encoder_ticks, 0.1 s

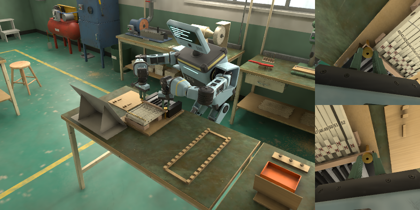R joints 111 33 -83 99 -93 95 53, 510 -141 117, 0 0 -100, 22 -98 0, 26. L joints 116 27 -90 109 90 -90 -52, 447 78 117, 0 0 -100, 72 -69 0, 25. Torso joints 412. Base. Camera 1375 1306 1032, -49 -71 -50, -83 56 1
3313,2421,1100,3173,986,3126,2651,26,3373,2359,1023,3284,3077,1026,1451,25,412,0,0,2048

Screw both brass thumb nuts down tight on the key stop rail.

3309,2419,1105,3169,983,3129,2989,0,3373,2359,1023,3282,3076,1023,1109,0,412,0,0,2048
